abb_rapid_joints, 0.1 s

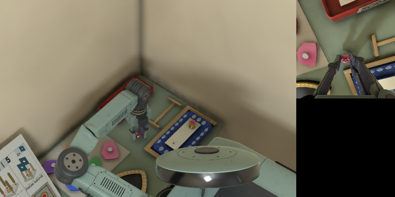R joints -20 110 82 112 69 89 -70, 569 -276 39, 1 0 -100, -40 -92 -1, 25. Torso joints 532. Base. Camera -103 618 1559, 37 -53 -76, -81 -58 1
MoveAbsJ [-20.4,109.8,82.3,112.4,69.3,89.4,-69.9], vmax, fine, tool0;
g_MoveTo 24.8;
Set_torso [532.1];
Set_base [0.0,0.0,0.0];

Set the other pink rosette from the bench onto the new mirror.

MoveAbsJ [-19.0,111.6,77.2,112.3,65.7,92.8,-85.0], vmax, fine, tool0;
g_MoveTo 16.8;
Set_base [-0.2,-0.1,0.0];
